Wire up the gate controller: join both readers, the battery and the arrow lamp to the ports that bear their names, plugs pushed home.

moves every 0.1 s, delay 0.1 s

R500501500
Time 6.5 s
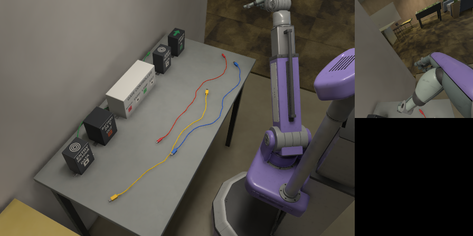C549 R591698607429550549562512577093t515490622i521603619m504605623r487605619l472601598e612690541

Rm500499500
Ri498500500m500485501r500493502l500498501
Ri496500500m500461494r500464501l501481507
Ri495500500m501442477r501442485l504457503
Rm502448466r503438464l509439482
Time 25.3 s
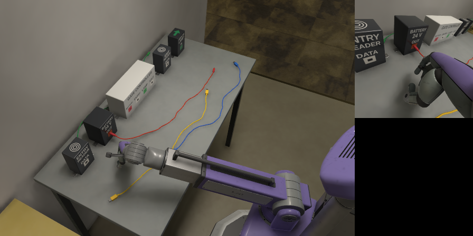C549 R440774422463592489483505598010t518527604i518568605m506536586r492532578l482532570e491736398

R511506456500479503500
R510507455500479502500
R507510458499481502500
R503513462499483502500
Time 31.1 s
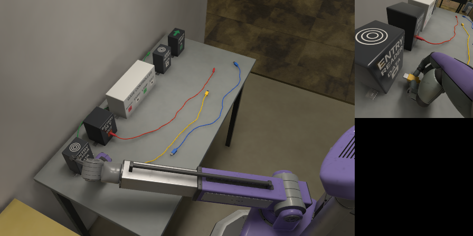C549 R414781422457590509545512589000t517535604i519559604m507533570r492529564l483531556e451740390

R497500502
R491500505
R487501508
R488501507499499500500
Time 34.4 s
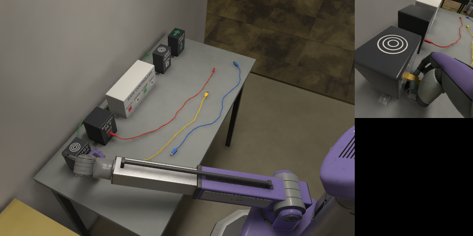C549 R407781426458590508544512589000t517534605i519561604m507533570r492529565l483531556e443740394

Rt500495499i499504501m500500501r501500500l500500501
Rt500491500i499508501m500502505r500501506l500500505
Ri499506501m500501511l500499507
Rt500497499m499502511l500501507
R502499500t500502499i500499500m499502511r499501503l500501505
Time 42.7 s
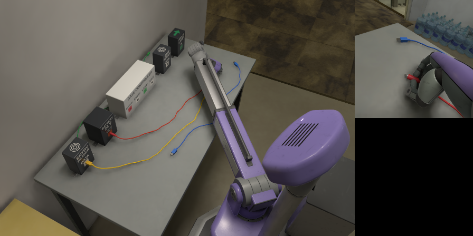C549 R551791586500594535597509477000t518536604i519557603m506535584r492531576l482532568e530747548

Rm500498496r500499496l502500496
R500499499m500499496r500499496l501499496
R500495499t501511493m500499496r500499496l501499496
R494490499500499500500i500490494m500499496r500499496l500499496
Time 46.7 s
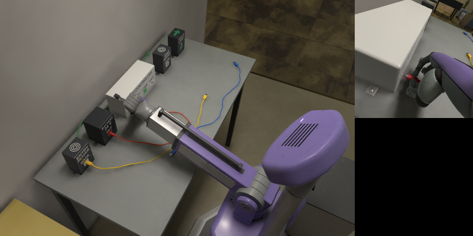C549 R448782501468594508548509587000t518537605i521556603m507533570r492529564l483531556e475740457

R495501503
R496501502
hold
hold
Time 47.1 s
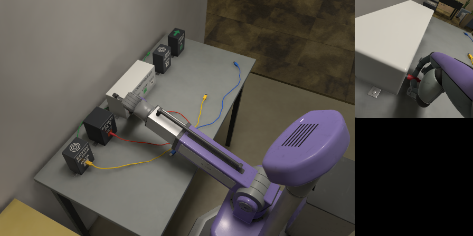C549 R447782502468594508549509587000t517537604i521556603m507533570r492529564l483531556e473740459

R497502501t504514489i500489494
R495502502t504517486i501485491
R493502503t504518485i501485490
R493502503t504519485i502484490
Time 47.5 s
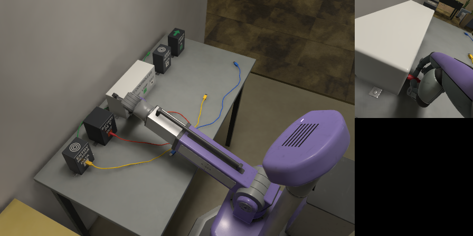C549 R446782502468594508549509587000t517537604i520556603m507533570r492529564l483531556e472740459

R493502503t505519485
R493502503
hold
Rt504518487i504483486
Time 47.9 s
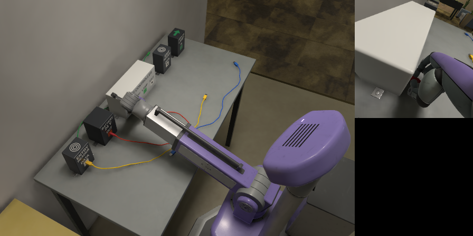C549 R445782502468594508549509587000t516538604i519556604m507533570r492529564l483531556e471740459

R494503503500500499500
hold
hold
R500502500
R504501499
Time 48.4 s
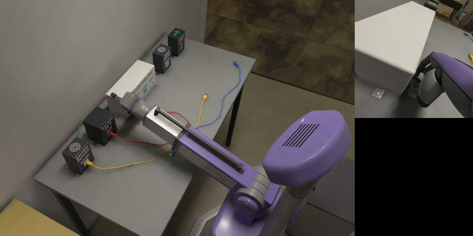C549 R445782502468594509549509587000t515538604i519557603m507533570r492529564l483531556e470740459

R504501498
hold
hold
hold
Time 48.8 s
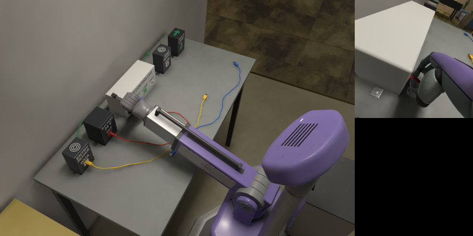C549 R446782502468594508549509587000t518537605i519556603m507533570r492529564l483531556e472740459

Rt501510494i502491495
R501501500t499500500i500501500r500500501
Rt500499500r500500501
Rr500500499
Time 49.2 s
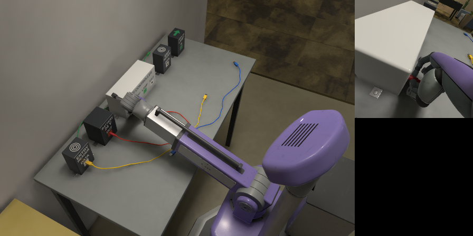C549 R446782502469595508549509587000t518537605i521557604m507533570r492529565l483531557e472740459

R500501500t500499500i499500500r500500499
Rt500498500i499501500
Rt500495499i499505501m500500501r500500501l500500501
Rt500491500i498509502m500500503r499501506l499500502
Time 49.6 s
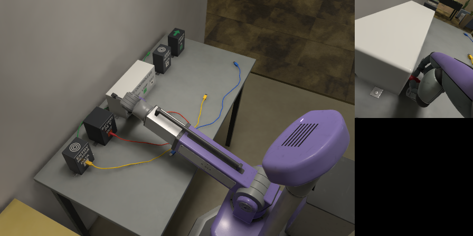C549 R446782502469595508549508587000t518535605i519559604m507533570r493529565l483531557e471740459

Rt500494499i498510502m500502510l499500508
Ri499505501m500500510r499502509l500500510
Rt500500499i500501500m500502510r499502508l500501509
R501498500t500499500i500501500m500503505r500501503l500500505
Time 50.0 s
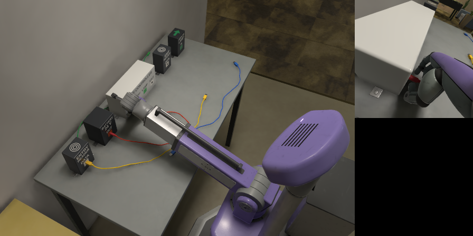C549 R446782502469595508549508587008t518528604i517568606m507533579r492530573l483531565e471740459

R503495500m500503505r500501503l500501503
R509490500500502500500l500501502
R518485500500505501500l500501502
R530483502501510501500m499500502l500501502
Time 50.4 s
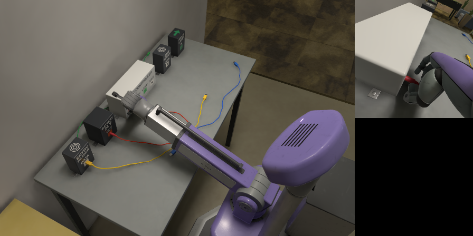C549 R449778502468594509551509586011t518527604i517569606m507536585r491531578l482532569e474737459

R542486505501515501500
R550491508502519501500
R553495510502521500500l500500501
R553499511502522500500
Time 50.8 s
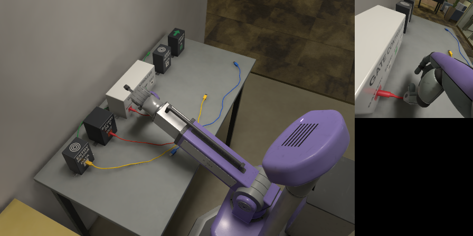C549 R464774504469594517567508574011t518527604i517569606m506536586r491532578l482532570e482734459

R553501512502522500500
R553502511502522500500
R552503511502522499500
R553504512502522499500
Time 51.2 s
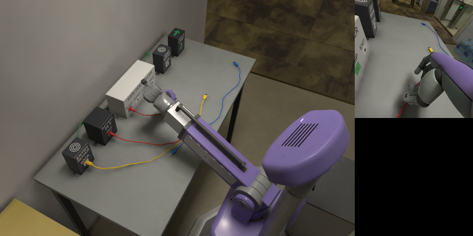C549 R485774509475593528585507552011t518527604i517569606m506536586r491532578l482532570e492735462

R552504513502522499500
R552504513502522499500
R551504513502522499500
R552505513503522499500
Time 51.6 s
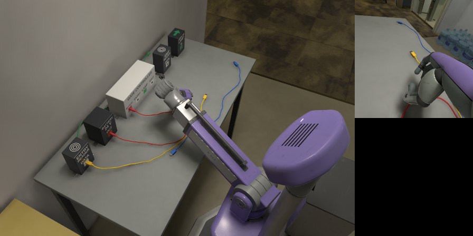C549 R506775514485592536597506525011t518527604i517569606m506536586r491532578l482532570e502737468

R552507514503522499500
R550509515502521498500
R544511517501518498500
R533512516501514499500
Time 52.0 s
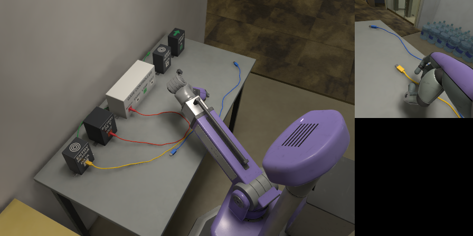C549 R526777520497591541600504497011t518527604i517569606m506536586r491532578l482532570e513739476

R521511512501509499500
R510508507
R504504504
hold
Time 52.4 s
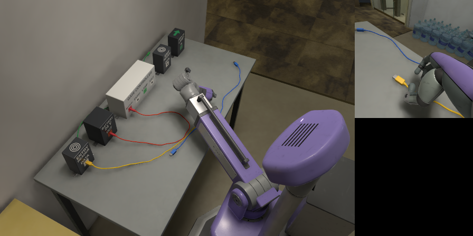C549 R534780524503591542599504486011t518527604i517569606m506536586r491532578l482532570e518743483

R500501500
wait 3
R500504503500503500500i500499500
R501508508500507500500
R501514514500512500500
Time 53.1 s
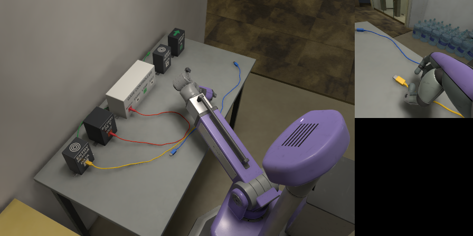C549 R534781525503591542599503485011t518527604i517569606m506536586r491532578l482532570e518743484

R501518516500515500500
R501519515500513500500
R502518511500508500500t500502500i500498500
R502513506t500505500i501495499
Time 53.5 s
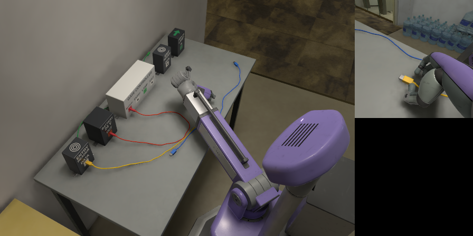C549 R535787531511591541595503468010t518527604i518569606m506536586r491532578l482532570e515748495

R501509503500501500500i501495499
R500505501i501495499
Rt500502500i500495499
Ri500495499
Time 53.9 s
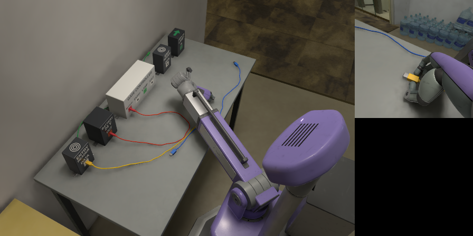C549 R535791532512591541594503465004t518531604i519564605m506536586r491532578l482532570e514751497

Rt500502500i500495499
Ri500498500
Rt500505497i501495497m500500499r500499498l500500499
Rt501512493i502489493m501498496r500499496l501499497
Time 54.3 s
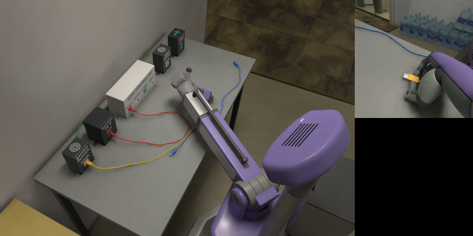C549 R535791532512591541594503465000t518532605i519560604m506536586r491532578l482532570e514751497

Rt502516490i504484489l502499496
Rt502515491m501498496r500499496l502499496
Rt502517490i503484489m500498496r500499496l502500496
Rm500498496r500499496l501499496
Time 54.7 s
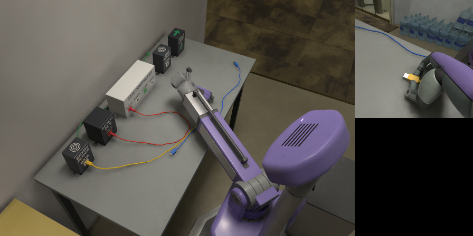C549 R535791532512591541594503465000t518534604i519558603m507534582r492530575l483531565e514751497

R500499500m500499496r500499496l501499496
R500495500t502517489i503484489m500499496r500499496l500499496
R497490501500498501500m500499496r500499496
R491484503500495501500m500499496r500499496l500500498
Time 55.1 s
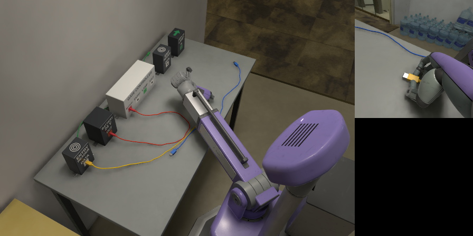C549 R535790532512591541594503465000t518535604i520558603m507532578r492529571l484530561e514750497

R483482506500490501500m500500496r500499496l500501498
R475482508501485501500
R469484509501482502500m500500497r500500496l500501499
R465486508501480502500
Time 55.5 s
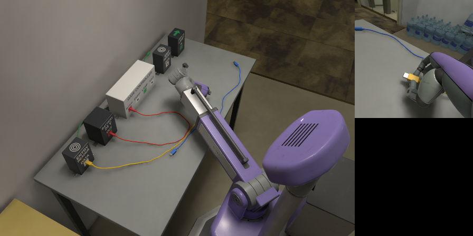C549 R529783534506591542597505477000t518535605i519558603m507532573r492528567l483531558e511744496

R465488507500480502500m500501498
R465490504500479502500
R465492502500479502500
R465493499500479502500
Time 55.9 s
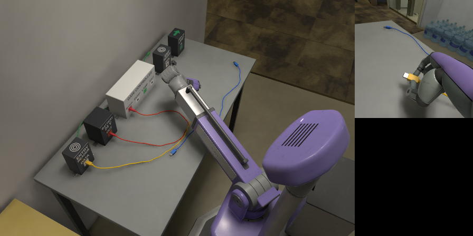C549 R513777537490591541599507508000t518535605i519558603m507533570r492528565l483531557e504738491

R465494497500479502500
R466496494500479502500
R466498492500479502500
R466500489500479502500
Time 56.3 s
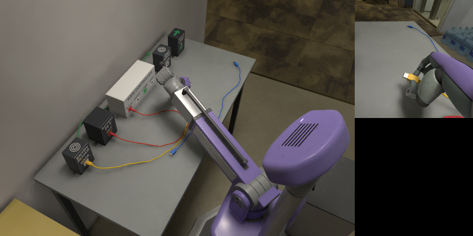C549 R500775536479591537594509532000t518535605i519558603m507533570r492528565l483531557e501736487

R466502487500479502500
R467503485500480502500
R467504482500480501500
R467506480499479501500
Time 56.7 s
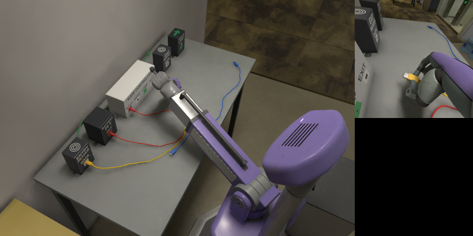C549 R486775531468590529581511557000t518535605i519558603m507533570r492528565l483531557e497737480

R467508478499479501500
R466510476500479501500t502517488i503484490r500501498l501500500
R467511475500481501500
R469511477500482500500
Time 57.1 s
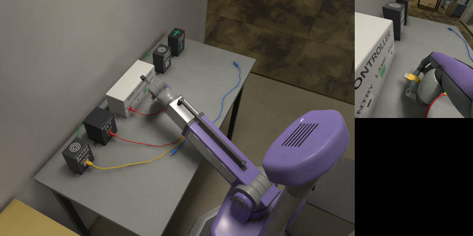C549 R472778522461590518562511577000t518535605i519558604m507533570r492528565l483531557e495739472

R474510483499486500500
R481507490499491501500
R489504496500496501500
R496502499
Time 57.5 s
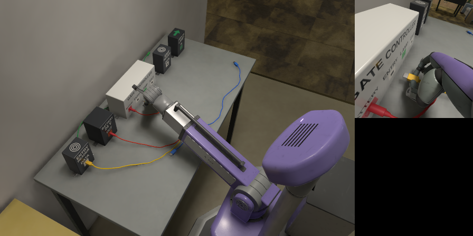C549 R462781515458590510546512588000t518535605i520559604m507533570r492529564l483531556e491742467

hold
hold
hold
R494501504
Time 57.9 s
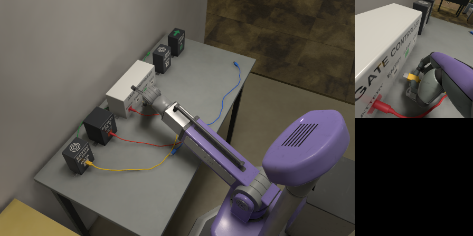C549 R461782514457590510545512589000t518535605i520559604m507533570r492529564l483531556e490742467

R488501507
R486501508499500500500
R490501506
R492501504
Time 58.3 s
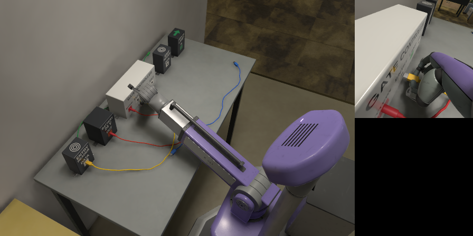C549 R456782517458590509545512588000t518535605i520559604m507533570r492529564l483531556e486742470

R493501503
hold
R498501501
hold
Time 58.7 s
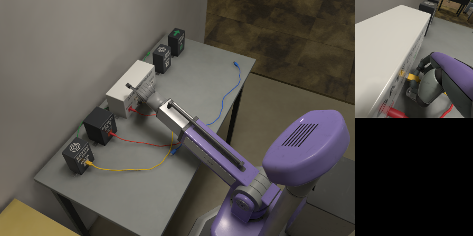C549 R454782518457590509545512588000t517535604i520559604m507533570r492529564l483531556e484741471

hold
R497501501t504520485i504481486
R495501502t504521484
R493502503i504480486
R493502503
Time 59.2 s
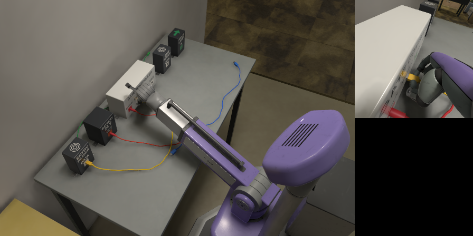C549 R454782518457590509545512588000t517535604i519559604m507533570r492529564l483531556e484741471

R493502503
R492502504
Rt504520485i505480484
hold
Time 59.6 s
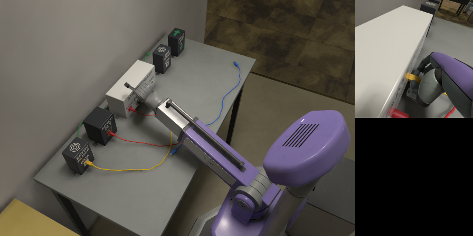C549 R453782518457590509546513588000t516536604i519559604m507533570r492529564l483531556e483742472

hold
R499502501
R504501498
R505500498
